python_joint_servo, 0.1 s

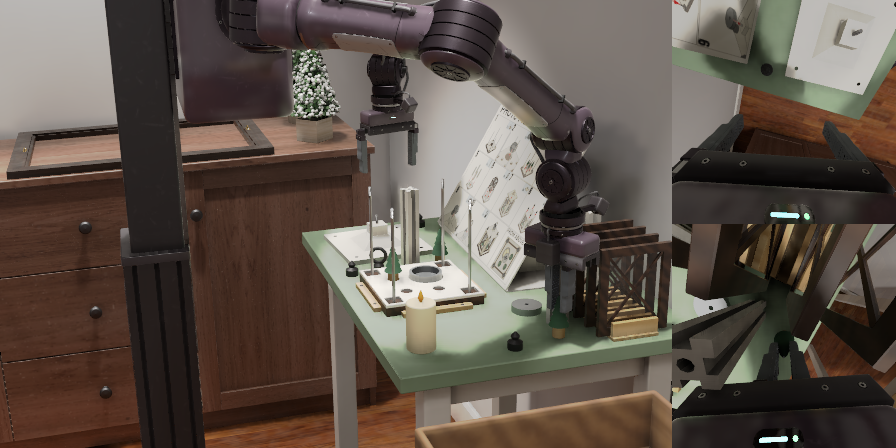R joints 85 44 -121 79 -55 3 -83, 509 -303 64, 0 0 -100, 50 -87 0, 14. L joints 98 71 -122 104 -65 -4 45, 412 375 136, 0 0 -100, -97 -23 0, 110. Torso joints 817. Base. Camera -124 -1646 682, 19 93 -31, 98 -21 -4
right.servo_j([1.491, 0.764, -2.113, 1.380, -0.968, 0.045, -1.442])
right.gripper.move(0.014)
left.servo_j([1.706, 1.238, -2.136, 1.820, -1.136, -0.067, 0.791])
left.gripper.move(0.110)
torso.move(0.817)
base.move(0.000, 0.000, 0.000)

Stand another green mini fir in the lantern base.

right.servo_j([1.526, 0.803, -2.094, 1.453, -1.012, 0.026, -1.387])
right.gripper.move(0.000)
left.servo_j([1.706, 1.239, -2.136, 1.822, -1.137, -0.067, 0.791])
